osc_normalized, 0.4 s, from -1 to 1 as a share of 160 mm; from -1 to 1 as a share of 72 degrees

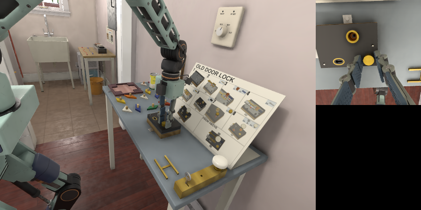R 556 11 70, 1 0 -100, 36 -93 1, 29. Base. Camera 308 -491 429, 34 82 -46, 94 -34 9

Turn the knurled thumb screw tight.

[0.000, 0.000, 0.000, 0.000, 0.000, 0.000, 1.00, 0.000, 0.000, 0.000]
